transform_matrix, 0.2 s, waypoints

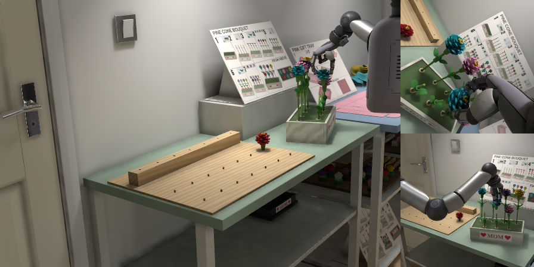R 281 -621 994, -3 -11 -99, 98 -19 -1, 42, tips 12 11 105, 20 66 105, 5 65 105, -8 36 47. Base. Camera 123 1290 1311, 30 -91 -27, -95 -30 -5
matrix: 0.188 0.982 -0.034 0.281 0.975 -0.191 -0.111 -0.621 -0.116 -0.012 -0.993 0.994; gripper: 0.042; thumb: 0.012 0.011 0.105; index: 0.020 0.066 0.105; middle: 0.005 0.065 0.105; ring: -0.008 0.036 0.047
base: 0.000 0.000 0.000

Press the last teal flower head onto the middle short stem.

matrix: 0.189 0.981 -0.032 0.284 0.975 -0.192 -0.113 -0.620 -0.117 -0.010 -0.993 0.986; gripper: 0.028; thumb: 0.015 0.042 0.096; index: 0.018 0.047 0.101; middle: 0.005 0.050 0.100
